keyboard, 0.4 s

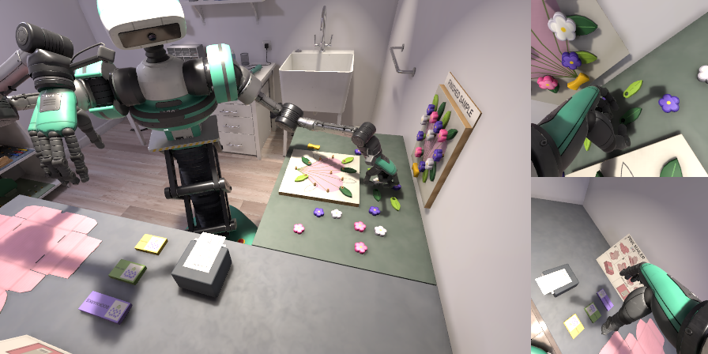R -380 277 408, 0 100 0, 19 0 -98, 96, tips 15 -12 123, 21 106 124, 4 106 125, -13 107 122, -28 104 102. L 364 633 652, -10 99 2, -97 -10 20, 18, tips 17 -23 107, 17 -70 108, 6 -43 74, -10 -40 66, -21 -39 60. Base. Camera 667, -4 65 76, 100 7 0

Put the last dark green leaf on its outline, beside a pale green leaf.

L> d3 f15 s9 q2
